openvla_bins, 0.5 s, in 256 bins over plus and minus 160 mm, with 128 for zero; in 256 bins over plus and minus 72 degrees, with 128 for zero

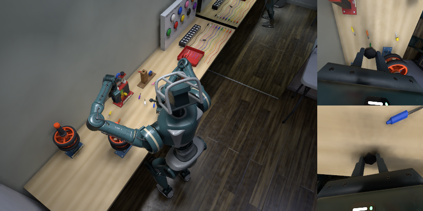R 17 67 1801, 1 59 81, 24 -79 57, 33. L -302 -39 1524, -1 58 82, 73 56 -39, 33. Base. Camera 1521, -1 -59 -81

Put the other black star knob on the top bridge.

125 95 93 128 127 127 2 128 128 128 128 128 128 0 128 128 128
